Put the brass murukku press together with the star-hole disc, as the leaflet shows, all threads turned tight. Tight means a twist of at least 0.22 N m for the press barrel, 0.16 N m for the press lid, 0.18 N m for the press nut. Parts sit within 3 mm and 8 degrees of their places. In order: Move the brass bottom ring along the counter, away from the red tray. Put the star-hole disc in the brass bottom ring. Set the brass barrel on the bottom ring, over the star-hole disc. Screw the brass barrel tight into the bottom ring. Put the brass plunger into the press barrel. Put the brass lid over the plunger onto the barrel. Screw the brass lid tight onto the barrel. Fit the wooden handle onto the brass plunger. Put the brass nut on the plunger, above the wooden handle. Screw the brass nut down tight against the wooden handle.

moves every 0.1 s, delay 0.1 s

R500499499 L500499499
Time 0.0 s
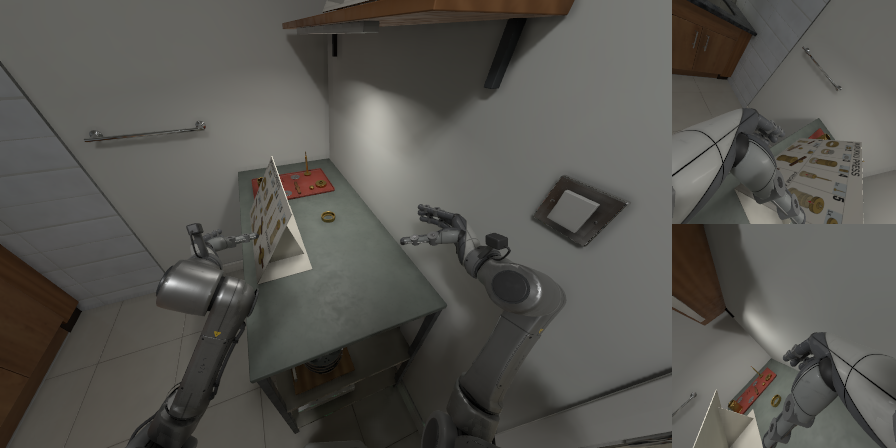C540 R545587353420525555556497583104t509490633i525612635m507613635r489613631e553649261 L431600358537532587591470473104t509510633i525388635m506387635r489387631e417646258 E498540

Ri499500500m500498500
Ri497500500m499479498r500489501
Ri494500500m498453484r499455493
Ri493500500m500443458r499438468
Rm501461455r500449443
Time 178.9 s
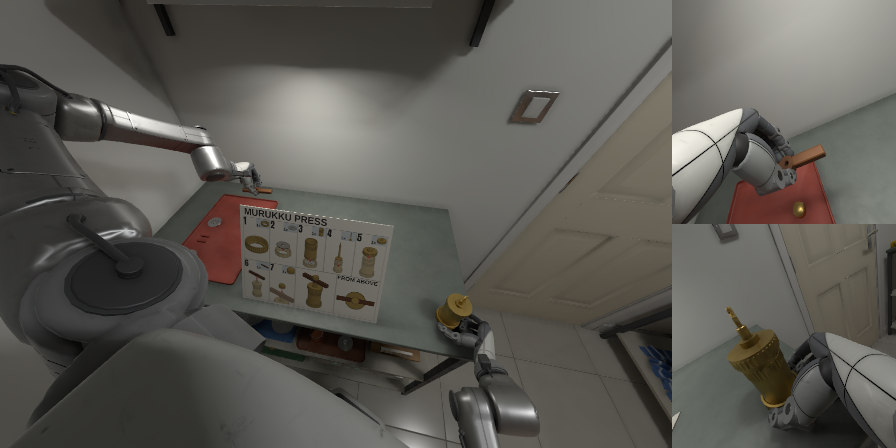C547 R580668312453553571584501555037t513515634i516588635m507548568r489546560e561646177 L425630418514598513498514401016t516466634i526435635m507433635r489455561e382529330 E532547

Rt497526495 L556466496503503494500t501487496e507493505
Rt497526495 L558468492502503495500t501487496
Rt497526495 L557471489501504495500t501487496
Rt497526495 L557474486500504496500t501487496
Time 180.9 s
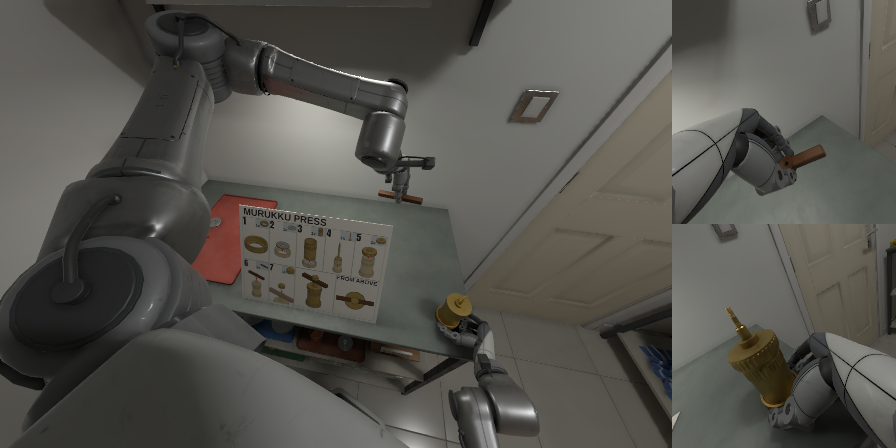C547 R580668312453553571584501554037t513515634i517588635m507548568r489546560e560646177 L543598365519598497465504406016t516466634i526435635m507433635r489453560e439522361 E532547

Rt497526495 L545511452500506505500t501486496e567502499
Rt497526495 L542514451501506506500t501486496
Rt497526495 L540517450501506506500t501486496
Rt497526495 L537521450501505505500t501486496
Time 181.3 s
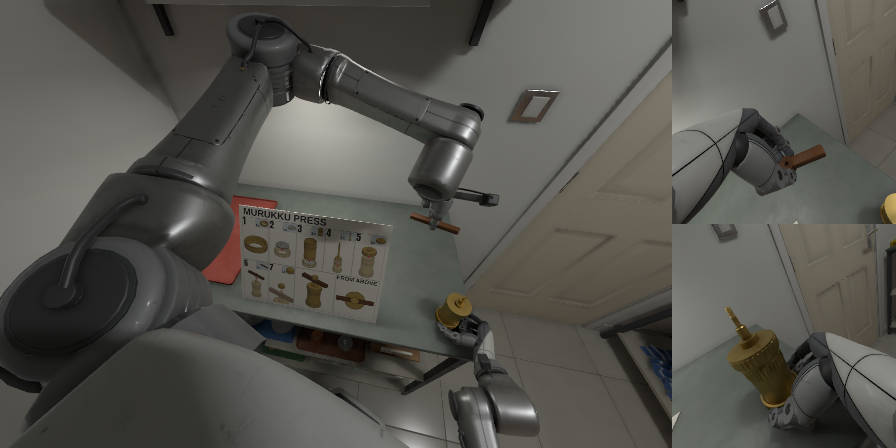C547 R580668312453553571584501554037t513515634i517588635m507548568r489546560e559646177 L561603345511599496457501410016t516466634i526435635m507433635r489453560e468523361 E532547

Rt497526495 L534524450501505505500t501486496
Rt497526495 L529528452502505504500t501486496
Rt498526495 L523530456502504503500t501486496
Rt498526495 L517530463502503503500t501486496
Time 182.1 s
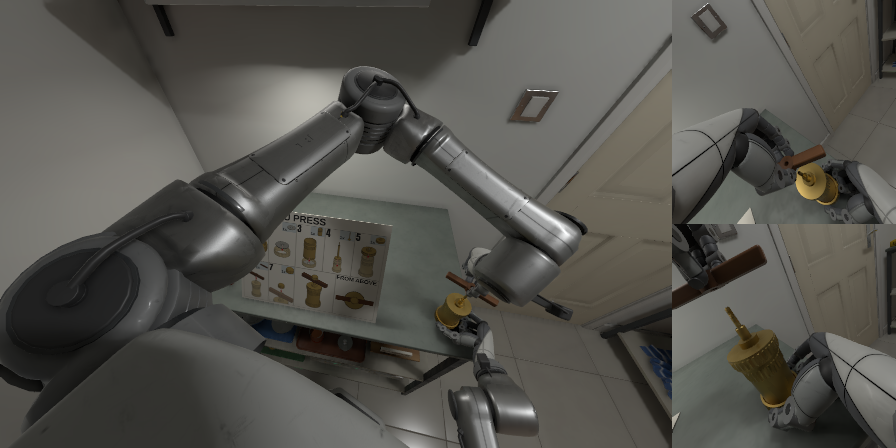C547 R579668312453553571584501554037t513515634i517588635m507548568r489546560e559646177 L579626314500600500449500414016t516466634i526435635m507433635r489453560e509537347 E532547

Rt498526495 L499505499500500500500t501486496
Rt498526495 Lt501486496
Rt498526495 Lt501486496
Rt498526495 Lt501486496
Rt498526495 Lt501486496
Rt498526495 Lt501486496
Rt498526495 L498499500t501486496
Rt498526495 L497499500t501486496
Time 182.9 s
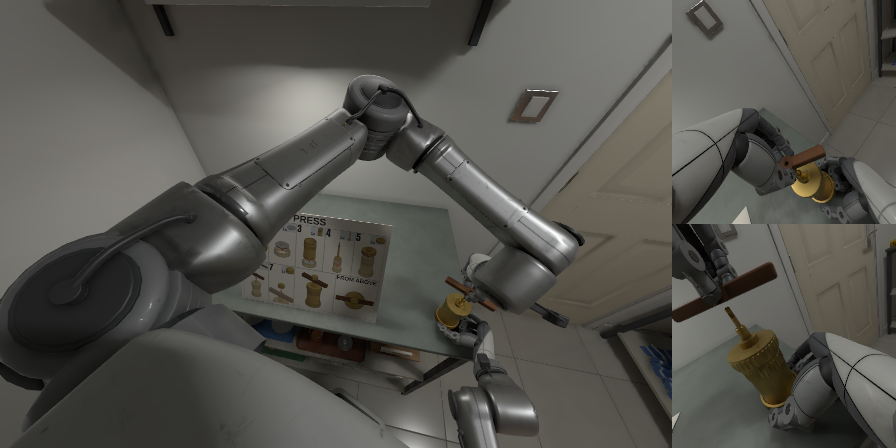C547 R579668312453553571584501554037t513515634i517588635m507548568r489546560e559646177 L579629313500600500449500414016t516466634i526435635m507433635r489453560e511540346 E532547

Rt498526496
Rt498526496
Rt498526495
Rt498526495
Rt499526495 L498500500500500498500
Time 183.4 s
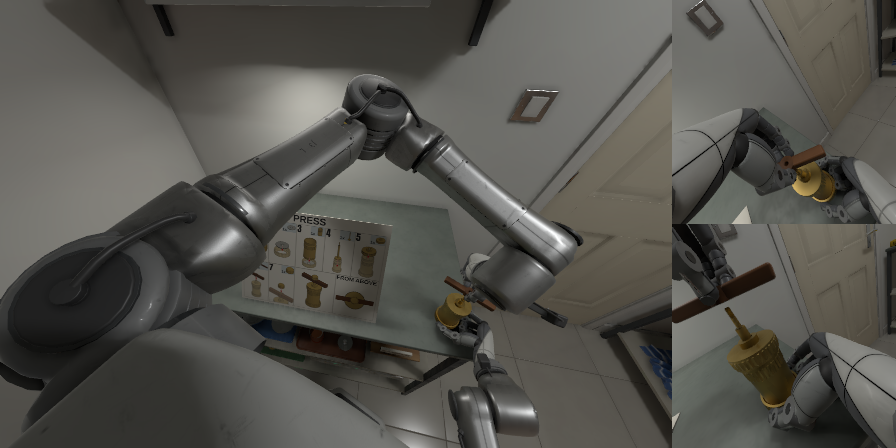C547 R579668312453553571584501554037t513515634i517588635m507548568r489546560e559646177 L579629314500600500449500414016t516466634i526435635m507433635r489453560e510540346 E532547

Rt499526495 L497501499500500496500
Rt499526495 L497505499
Rt499526495 L498508499500500498500
Rt499526496 L499509500
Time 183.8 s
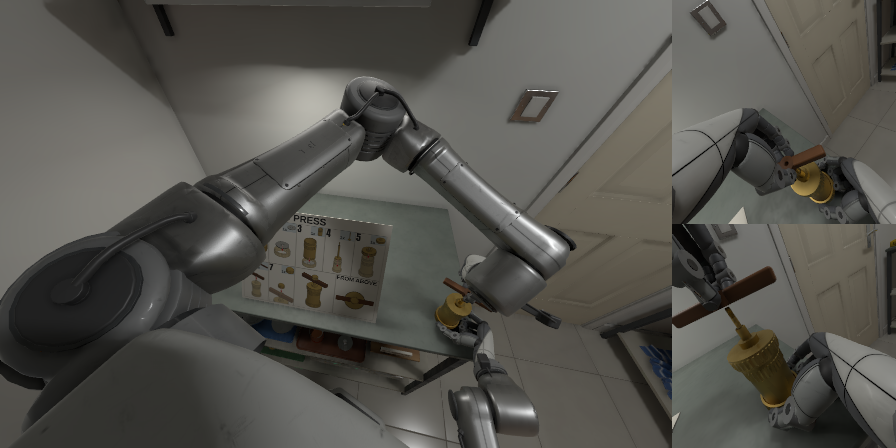C547 R579668312453553571584501554037t513515634i517588635m507548568r489546560e559646177 L579630313503600500449501414016t516466634i526435635m507433635r489453560e510541347 E532547

Rt499526496 L499509500
Rt499526495 L499509500
Rt499526495 L499508499
Rt499526495 L499506499
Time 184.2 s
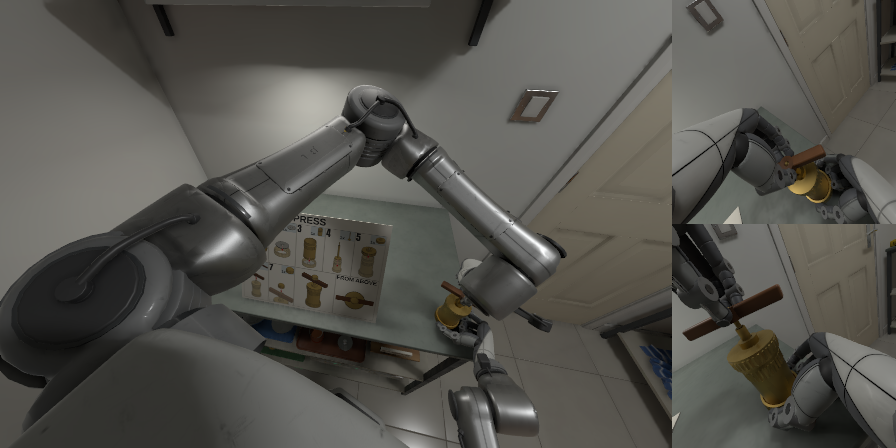C547 R579668312453553571584501554037t513515634i517588635m507548568r489546560e559646177 L579634313504600500449502414016t516466634i526435635m507433635r489453560e510543347 E532547

Rt499526495 L499504500
Rt499526495 L499502500
Rt499526495
Rt499526496
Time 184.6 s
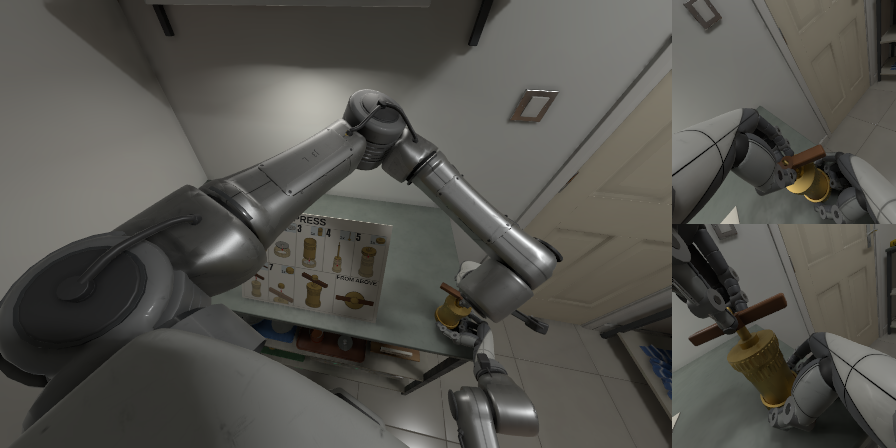C547 R579668312453553571584501554037t513515634i517588635m507548568r489546560e559646177 L579636313504600500449502414016t516466634i526435635m507433635r489453560e510545346 E532547

Rt499526496
Rt499526495 Lt501490497i499505498m499504498
Rt499526495 Lt500497500i500501500m500501500
Rt499526495 L499499500t500501500i500499500m500499500
Rt499526495
Rt500526495 Lt500501500i500499500m500499500
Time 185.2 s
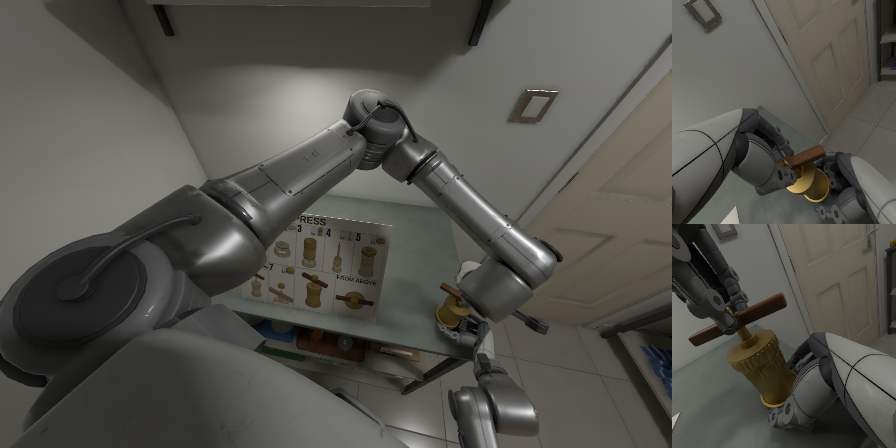C547 R579668312453553571584501554037t513515634i517588635m507548568r489546560e559646177 L579636313504600500449502414018t516467635i526434636m507432635r489453560e510545346 E532547

Rt500526496 Li500499500m500499500
Rt500526496 Lt500503500i500497500m500497500
Rt500526495 Lt499506500i500492500m500493500r500502503
Rt500526495 Lt499509500i500489500m500491500r500501505
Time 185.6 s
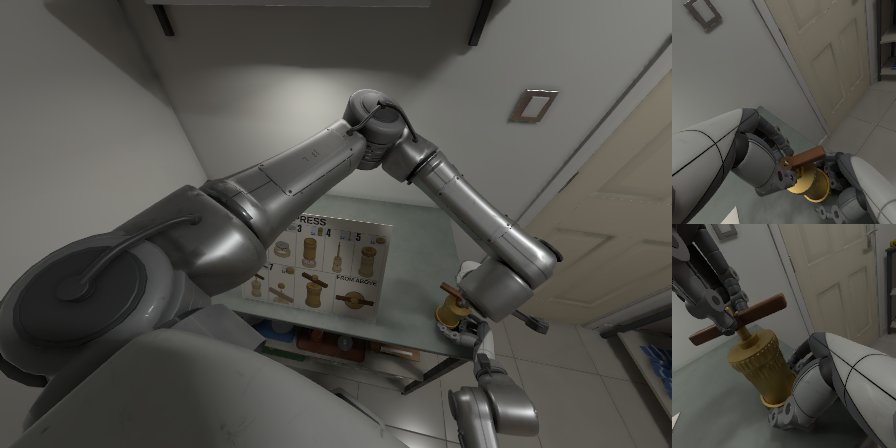C547 R579668312453553571584501554037t513515634i517588635m507548568r489546560e559646177 L579636313504600500449502414023t515470635i526431636m507430635r489453560e510545346 E532547

Rt500526495 Lt499506500r500501506
Rt500526496 Lr500501506
Rt500526496 Lr500501505
Rt500526495 Lr500502504
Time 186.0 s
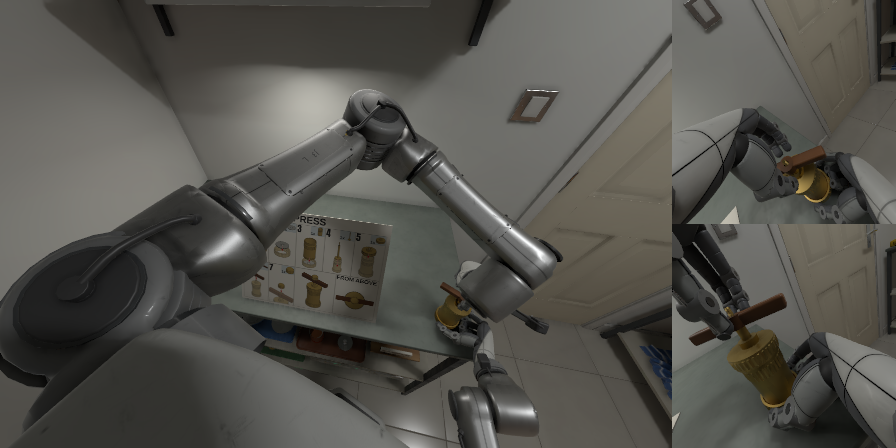C547 R579668312453553571584501554037t513515634i517588635m507548568r489546560e559646177 L579636313504600500449502414039t514477635i526422636m507422635r489455567e510545346 E532547

Rt500526495
Rt500526495
Rt500526496
Rt500526496 L499496500
Rt500526496 L499488500
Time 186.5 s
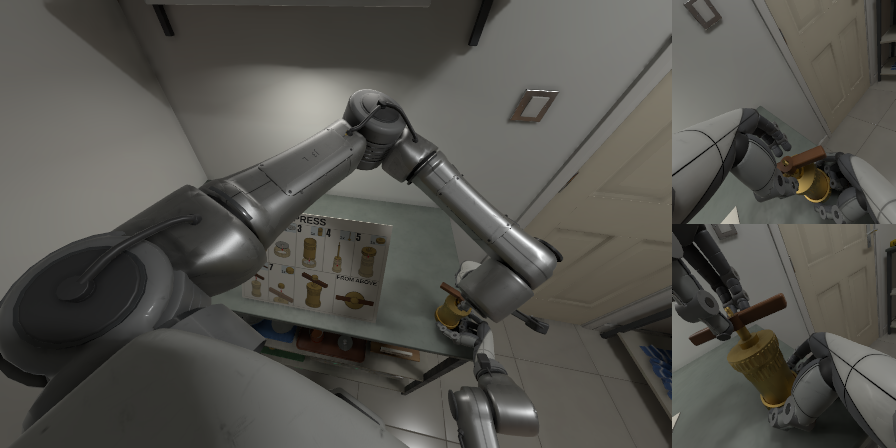C547 R579668312453553571584501554037t513515634i517588635m507548568r489546560e559646177 L579636313504600500449502414040t514477635i526422636m507422635r489457571e510545346 E532547

Rt500526495 L499481499
Rt500526495 L498480499
Rt500526495 L498483499
Rt500526496 L499490500
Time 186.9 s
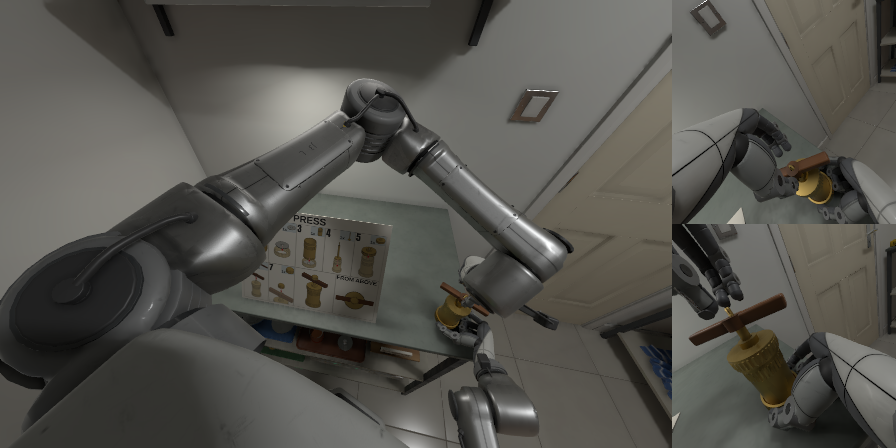C547 R579668312453553571584501554037t513515634i517588635m507548568r489546560e559646177 L579629313504600500449502414040t514477635i526422636m507422635r489457571e509539347 E532547

Rt501526496
Rt501526496
Rt501526495i502471494
Rt501526495
Rt501526496 Lt500504500i499494501m499505497
Rt501526496 Lt497514501i496483502m498519485
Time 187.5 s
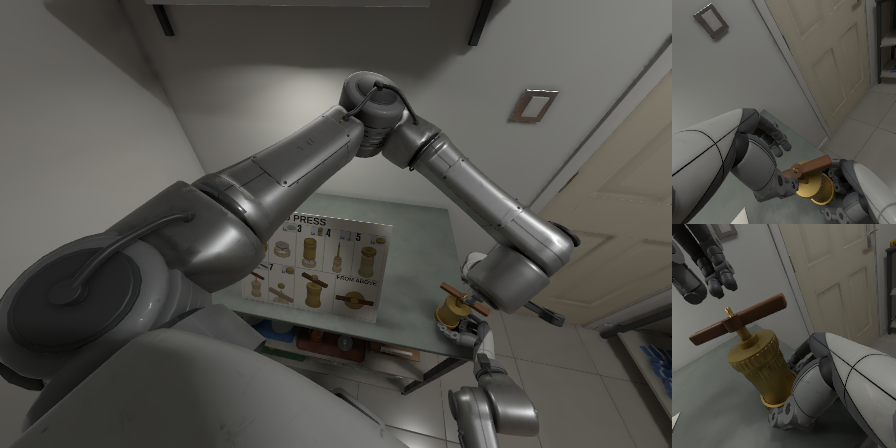C547 R579668312453553571584501554037t513515634i517588635m507548568r489546560e559646177 L579627313504600500449502414040t514477635i526422636m507422635r489457571e509539347 E532547

Rt501526496 Lt496525500i495474500m499530463
Rt501526496 Lt496526498i494475497m501523456
Rt501526496 Lt497518498i494484497m501508469
Rt501526496 Lm501502487
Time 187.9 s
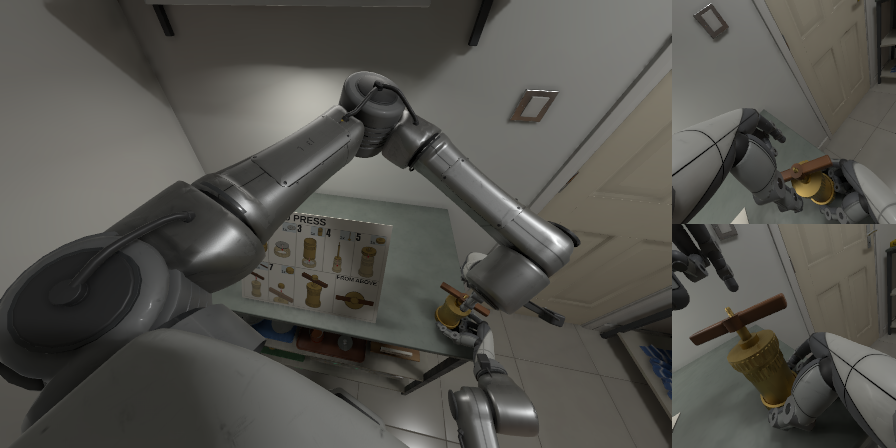C547 R579668312453553571584501554037t513514634i516588635m507548568r489546560e559646177 L579627313504600500449502414062t510501635i521395636m506452597r489457571e509539347 E532547

Rt501526495 Lm500501494
Rt501526495 Lm500500495
Rt501526496 Lt500501500
Rt501526496
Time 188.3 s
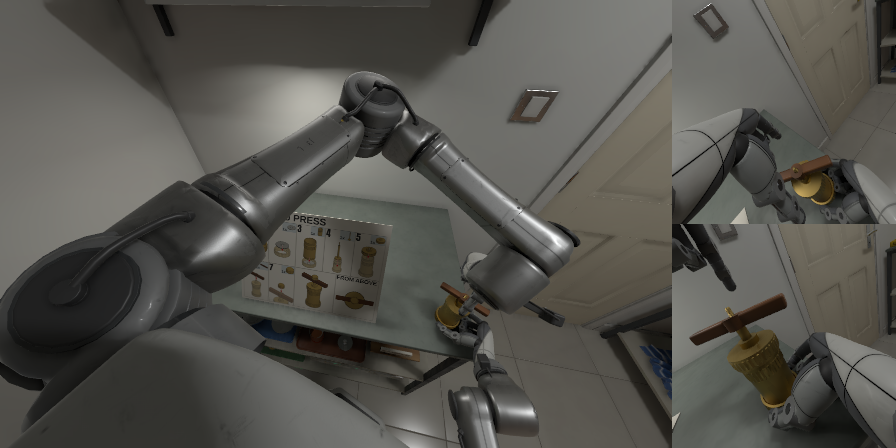C547 R579668312453552571584501554037t513515634i516588635m507548568r489546560e559646177 L579627313504600500449502414073t509510633i516387634m506453582r489457571e509539347 E532547

Rt501526496
Rt501526495
Rt501526495 L498496500t501497501i500506501
Rt501526496 L495485503500500499500t501494501i500510501
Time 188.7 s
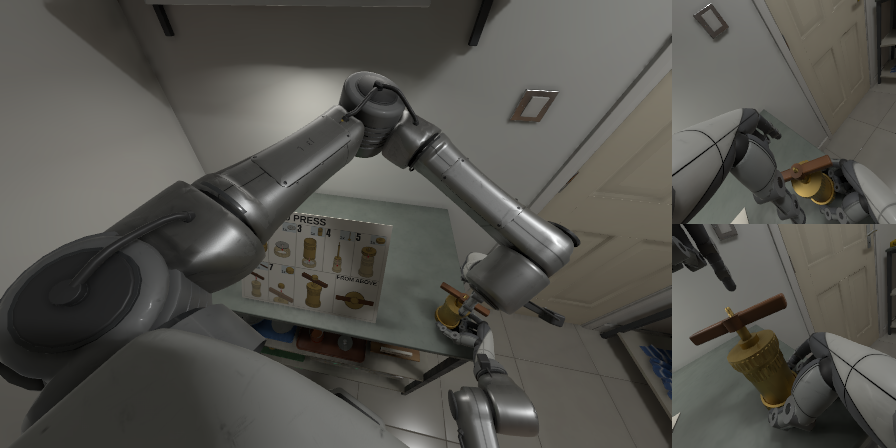C547 R579668312453552571584501554037t513514634i516588635m507548568r489546560e559646177 L579627313504600500449502414072t509510633i516390635m506453580r489457571e509539347 E532547

Rt501526496 L491473507499500498500t502491501i500511501
Rt501526496 L482462513498499496500t502490500i500510500
Rt501526495 L473457520497498495500t502491500i500510500
Rt501526495 L464457527497495493500t502491500i500510500
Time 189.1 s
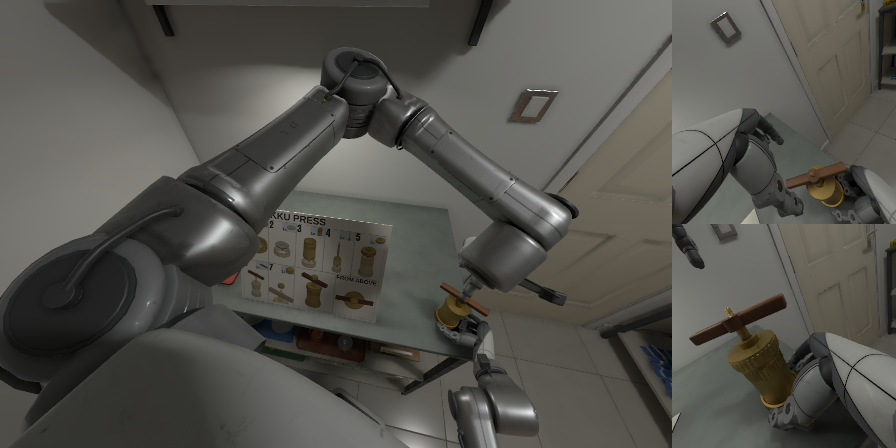C547 R579668312453552571584501554037t513514634i516588635m507548568r489546560e559646177 L574615317508600498450502413054t511498634i517403635m506453580r489457571e502532350 E532547

Rt501526495 L459460531496492493500t502491500i500510500
Rt501526496 L455465533497490493500t502490500i500510500
Rt500526496 L453469535497488493500t502490500i500510500
Rt500526496 L451474535498487494500t502491500i500505500
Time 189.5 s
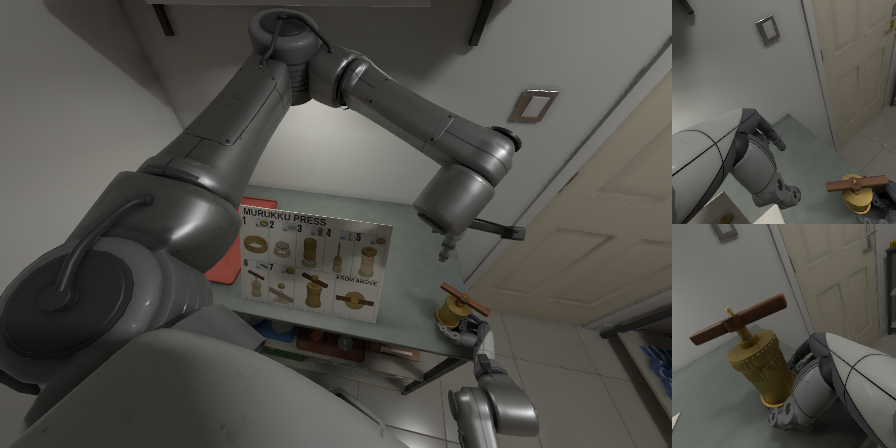C547 R580668312453552571584501554037t513515634i516588635m507548568r489546560e559646177 L555597332521598495463503407034t513485634i517418636m506453580r489457571e470520360 E532547

Rt500526496 L450478536498488494500t501492500i499505500
Rt500526495 L449481536499488494500t500502500i500503500
Rt500526495 L448485536500487495500t500497499i501509498m500500498r500500499e430493493
Rt500526496 L448488536500487496500t500499500i500501500m500500501r500499500e434495487
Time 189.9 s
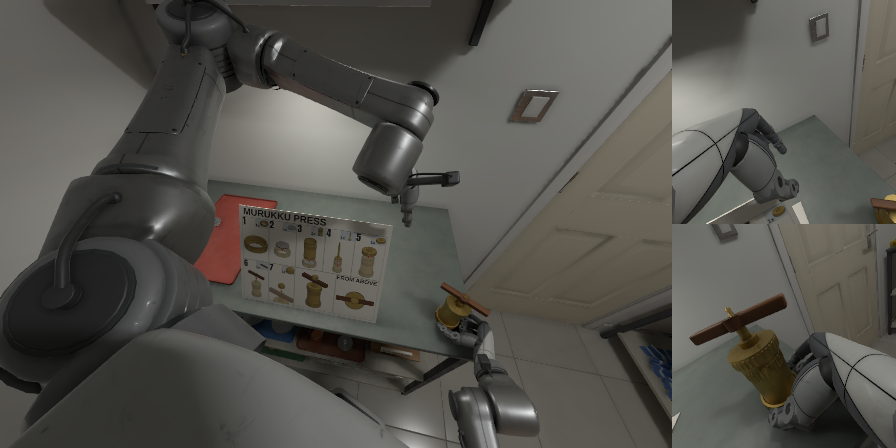C547 R580668312453553571584501554037t513515634i516588635m507548568r489546560e560646177 L537590346530595497478504402027t513481634i517422635m507453580r489457571e446518360 E532547

Rt500526496 L448491536501488497500t501496500m500500501e435498483
Rt500526496 L447494536501488498500t500496500i500502500m500500501e438502480
Rt500526496 L447496535502489498500t500499500i499499500e442502476
Rt500526495 L447499535502489499500t500499500r500501500
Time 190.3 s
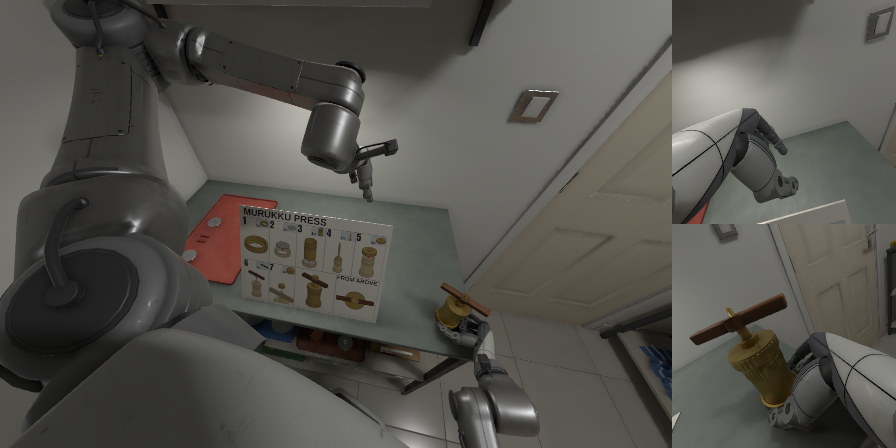C547 R580668312453553571584501555037t513515634i516588635m507548568r489546560e560646177 L512587364535594505498506400021t514476634i517424635m507453580r489456571e412517350 E532547

Rt500526495 L447502534502490500500
Rt500526496 L448504533502490501500
Rt500526496 L448507533502491502500
Rt500526496i503472495 L448510533502492503500
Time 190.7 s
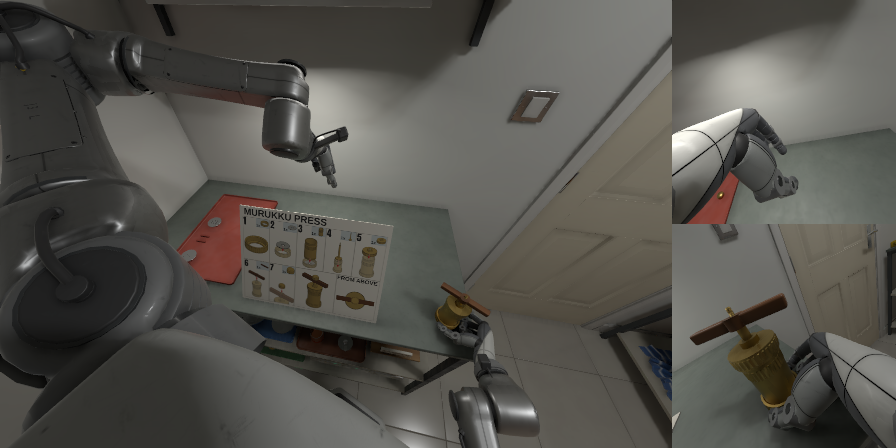C547 R580668312453553571584501555037t513515634i516588635m507548568r489546560e560646177 L490589379533594512512508401022t514476634i516422635m507453580r489457571e393520339 E532547

Rt500526496 L448512532502493504500
Rt500526495i503471494 L448514531502494505500
Rt500526495 L449517530501495505500
Rt500526495 L450520529500497506500
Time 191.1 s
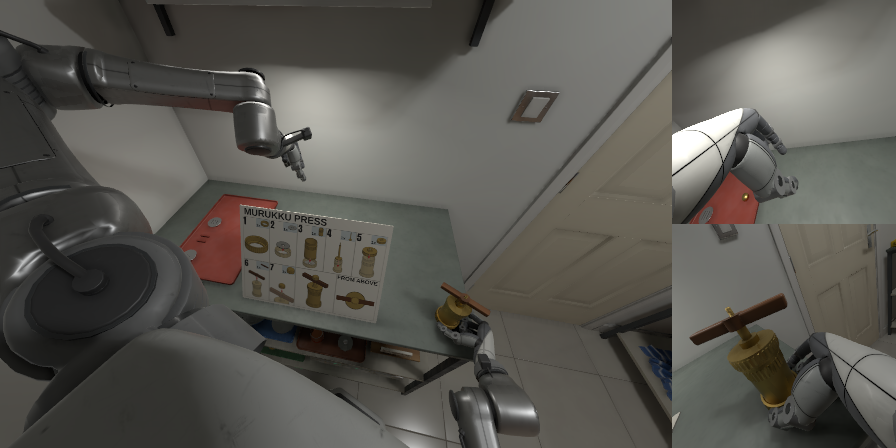C547 R580668312453553571584501555037t513515634i517588635m507548568r489546560e560646177 L470594392527595516519511402022t514476634i516422635m507453580r489457571e385521331 E532547

Rt500526496 L450523528500498506500
Rt500526496 L451526526500499506500
Rt500526495 L451529525499499507500
Rt500526495 L453532523497500507500
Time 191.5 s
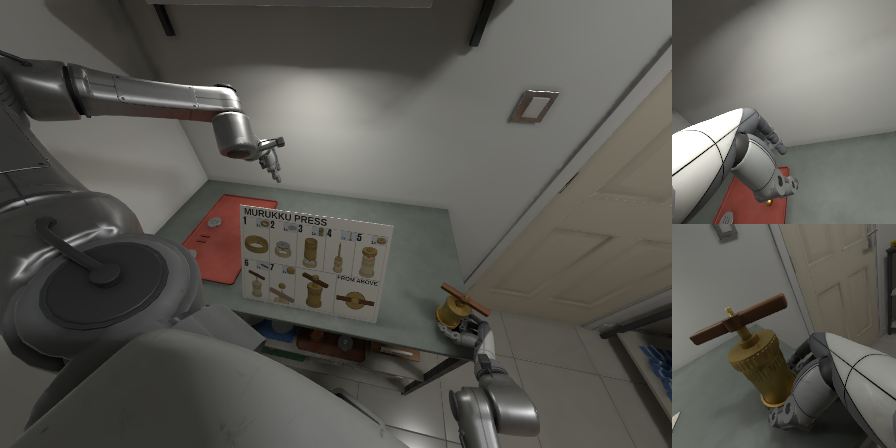C547 R580668312453553571584501555037t513515634i517588635m507548568r489546560e561646177 L448605404518597515520511403022t514476634i516422635m507453580r489457571e380523325 E532547

Rt500526495 L455535521497500507500
Rt500526495 L457540519496500507500e507506512
Rt500526495 L459543517496499506500
Rt500526496 L463545514496499505500
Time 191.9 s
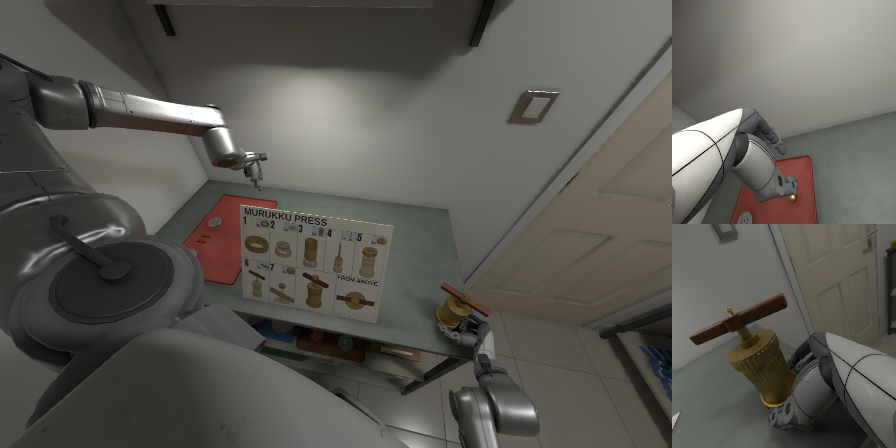C547 R580668312453553571584501555037t513515634i517588635m507548568r489546560e561646177 L429622413508599509519507402022t514476634i516422635m507453580r489457571e381525328 E532547

Rt500526496 L466549510496500505500
Rt500526496 L473549507496500505500
Rt500526495 L480547504497500504500
Rt500526495 L487542501498500502500
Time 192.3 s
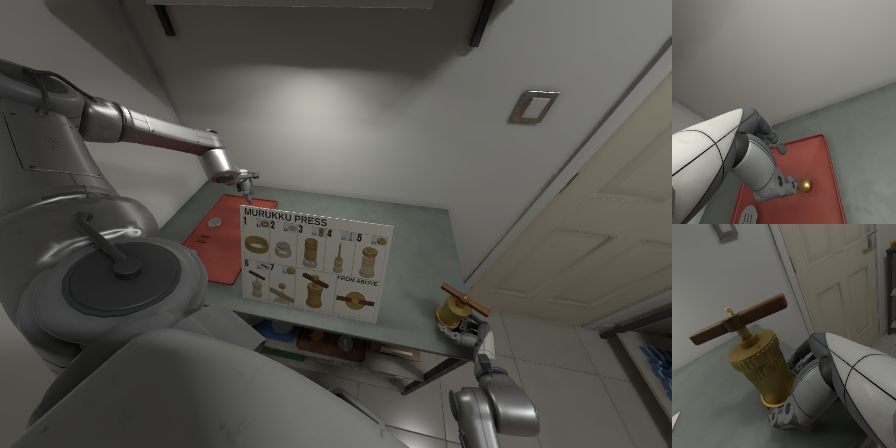C547 R580668312453553571584501555037t513515634i517588635m507548568r489546560e561646177 L414645417501600502519501402022t514476634i516422635m507453580r489457571e387534337 E532547

Rt500526495 L492536500499500501500e515518517
Rt500526496 L497527499
Rt500526496 L499519499500500501500
Rt500526496 L500509498
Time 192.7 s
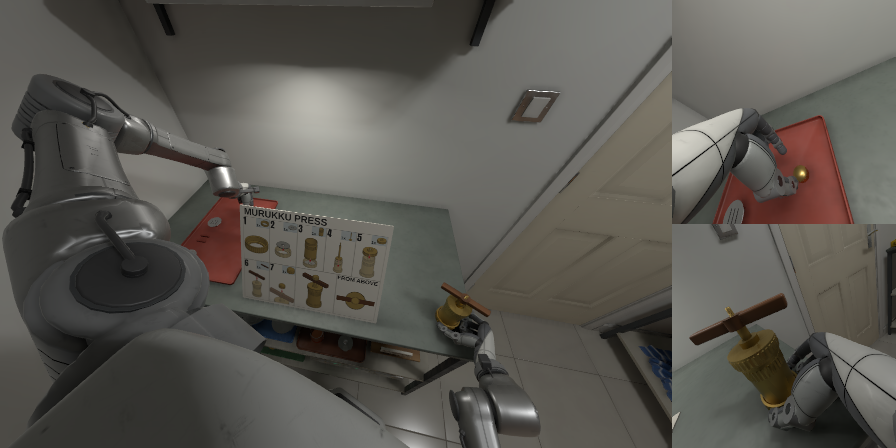C547 R580668312453553571584501555037t513515634i517588635m507548568r489546560e561646177 L411657417500600500519500402022t514476634i516422635m507453580r489457571e391539342 E532547

Rt500526495 L500502499
Rt500526495
Rt500526495
Rt500526496
Rt500526496
Rt500526496 L502499498
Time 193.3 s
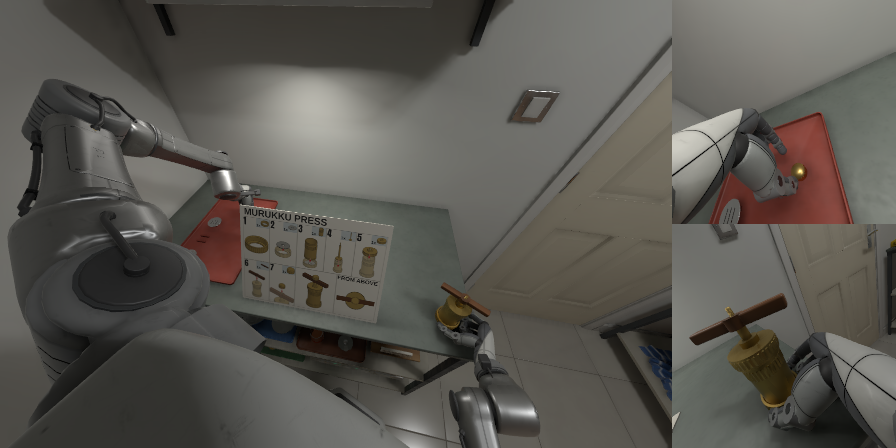C547 R580668312453553571584501555037t513515634i517588635m507548568r489546560e561646177 L411658417500600500519500402022t514476634i516422635m507453580r489457571e392541343 E532547

Rt500526495 L503498498
Rt500526495 L502498498
Rt500526495
Rt500526496
Rt500526496
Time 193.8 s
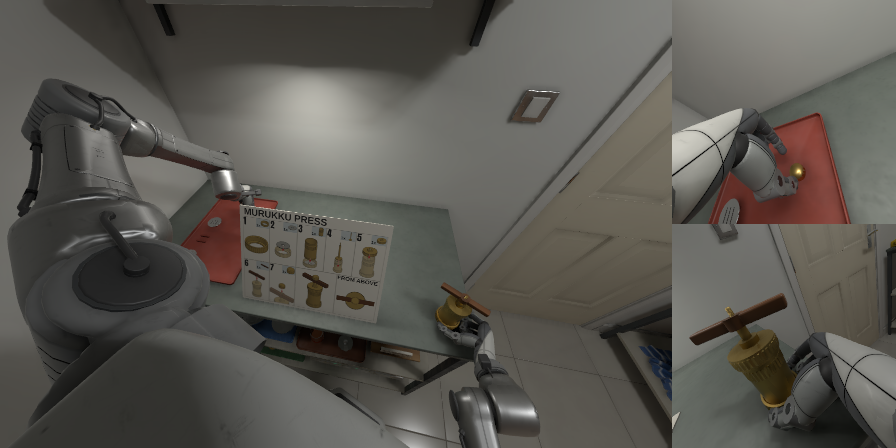C547 R580668312453553571584501555037t513515634i517588635m507548568r489546560e561646177 L412658417500600500519500402022t514476634i516422635m507453580r489457571e392541343 E532547

Rt500526496 L500501498
Rt500526495 L499504498500499500500
Rt500526495 L499508498
Rt500526495 L500511498
Rt500526496 L501511498
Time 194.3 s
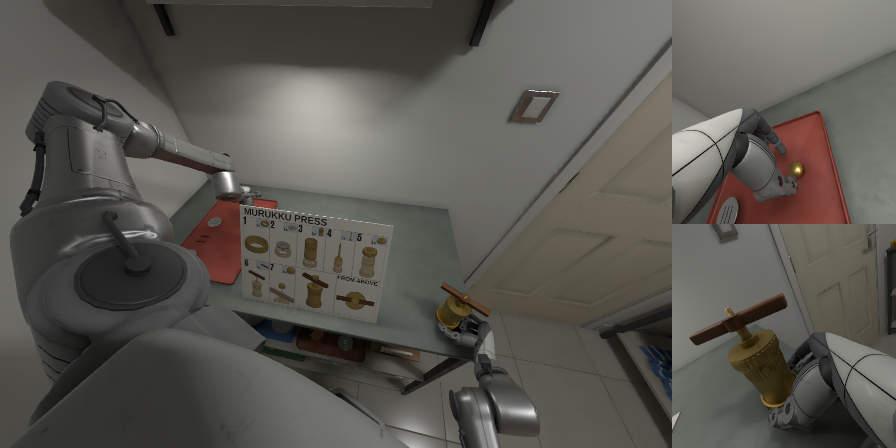C547 R580668312453553571584501555037t513515634i517588635m507548568r489546560e561646177 L411660417500600500520500402022t514476634i516422635m507453580r489457571e392542344 E532547

Rt500526496 L500510499
Rt500526496 L500508499
Rt500526495 L500506499
Rt500526495 L501503499
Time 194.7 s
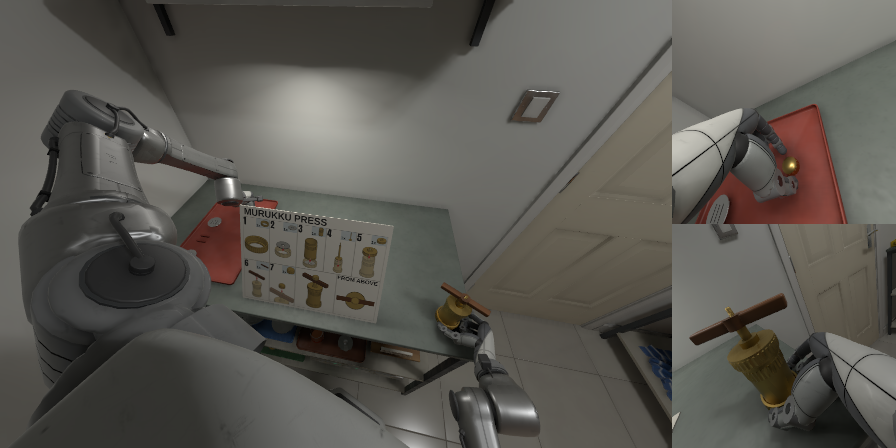C547 R580668312453553571584501555037t513515634i517588635m507548568r489546560e561646177 L411665417500600500520500402022t514476634i516422635m507453580r489457571e394545345 E532547

Rt500526495
Rt500526496
Rt500526496 L500499498
Rt500526496
Rt500526495 Lt500498500i500503500
Rt500526495 Lt500496500i500505500
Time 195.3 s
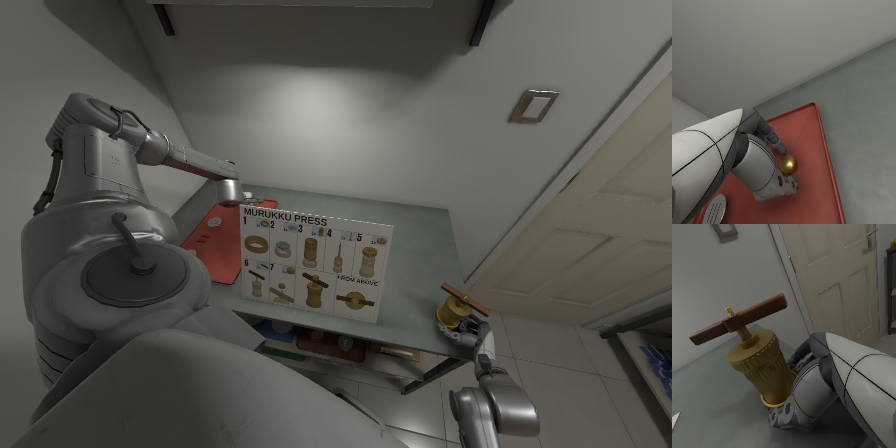C547 R580668312453553571584501555037t513515634i517588635m507548568r489546560e561646177 L411666417500600500520500402022t514476634i516422635m507453580r489457571e394546345 E532547

Rt500526495 Lt501496500i500505500
Rt500526496 Lt501496500i500505500
Rt500526496 Lt500497500i500505500
Rt500526496 Lt500497500i500506500
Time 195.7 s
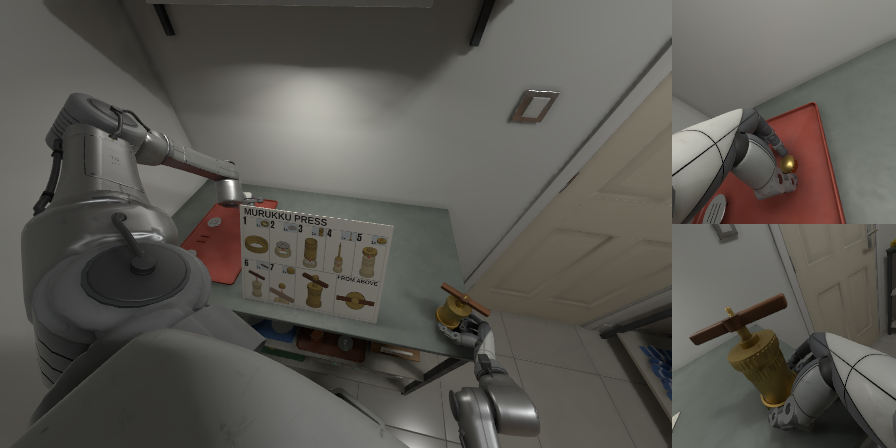C547 R580668312453553571584501555037t513515634i517588635m507548568r489546560e561646177 L411666417500600500520500402015t515472634i516427636m507453580r489457571e394546345 E532547

Rt500526495 Lt500497500i500506500
Rt500526495 Lt499500500i500502499
Rt500526495 Lt500495499i501505498m500500499r500500499
Rt500526496 Lt501490497i502509497m500500496r500500497
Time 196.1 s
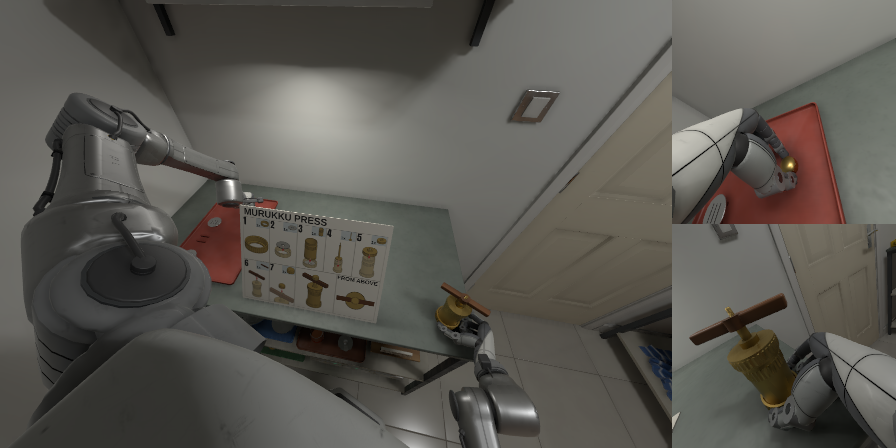C547 R580668312453553571584501555037t513515634i517588635m507548568r489546560e561646177 L411666417500600500520500402012t515471634i516431636m507453580r489457571e394546345 E532547

Rt500526496 L501494499t501489497r500500497
Rt500526496 L501483499t501490498i501509498m500500497r500500497
Rt500526495 L503469499t501491498m500500497r500500497
Rt500526495 L507455500501500499500t501491498i501510497m500500497r500500497
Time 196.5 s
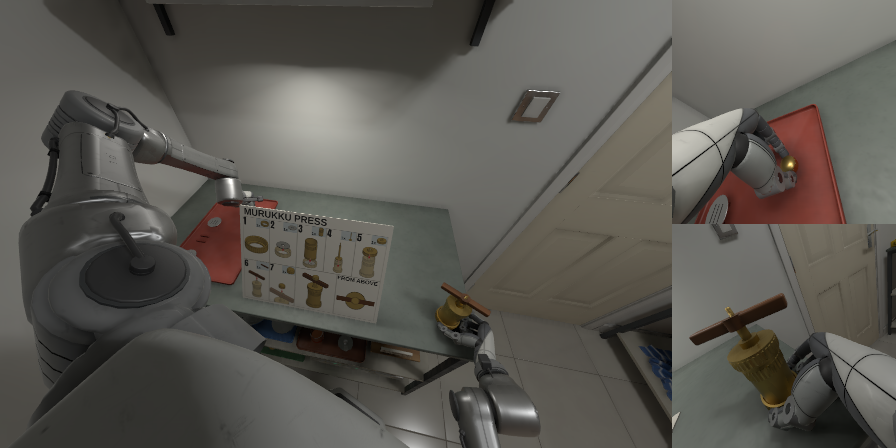C547 R580668312453553571584501555037t513515634i517588635m507548568r489546560e561646177 L411664416500600500520500402010t515469634i517432635m507453576r489457568e393544344 E532547

Rt500526495 L515447501502497498500t500491498m500500497r500499497
Rt500526496 L524444502503490496500t500491498m500500497r500499497
Rt500526496 L533447501503482495500
Rt500526496 L538452499503473494500t501490498m500500497r500499497
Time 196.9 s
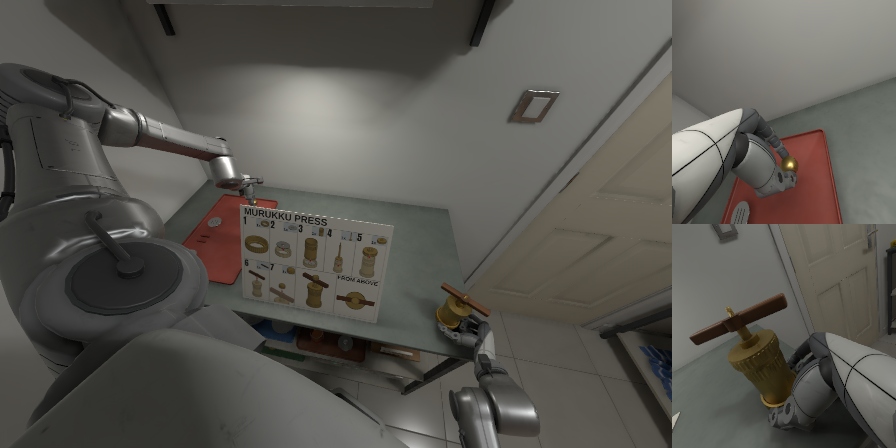C547 R580668312453553571584501555037t513515634i517588635m507548568r489546560e561646177 L419640418504600504529503404011t515469634i517432635m507453572r489456563e388532338 E532547

Rt500526496 L539459498502468493500e515490511
Rt500526495 L538466496501466492500t501490498m500499497r500499498
Rt500526495 L537470495499465492500
Rt500526495 L536474493498465492500
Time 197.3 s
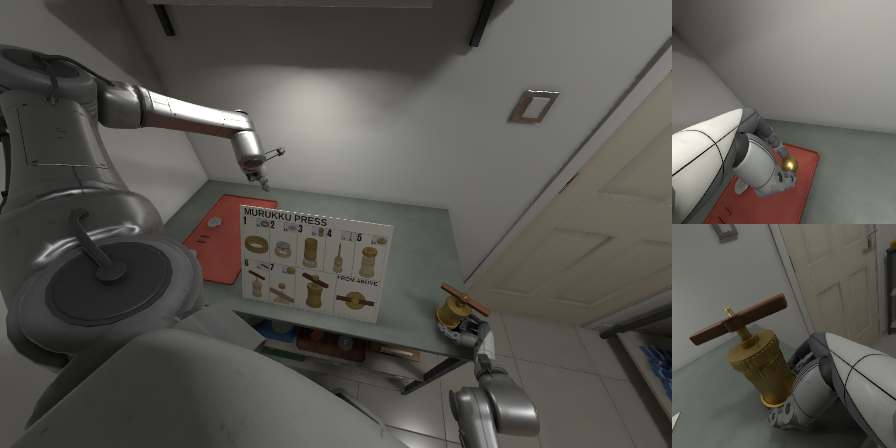C547 R580668312453553571584501555037t513515634i517588635m507548568r489546560e560646177 L433626417510599510564501423011t515469634i517432635m507452569r489455561e392529341 E532547

Rt500526496 L536476492497466492500
Rt500526496 L536478491496466492500
Rt500526496 L535480490495466491500
Rt500526495 L536481489495466491500
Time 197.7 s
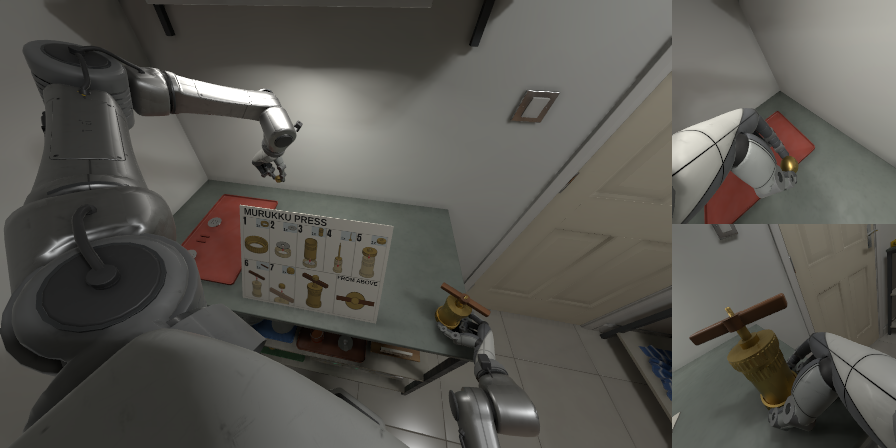C547 R580668312453553571584501555037t513515634i517588635m507548568r489546560e560646177 L448616414517598513592489463011t515469634i517432635m507452568r489455560e402529348 E532547

Rt500526495 L536482488494466491500e529501516
Rt500526496 L536483487492466491500e529501515
Rt500526496 L536484487491467491500
Rt500526496 L536486486491467491500
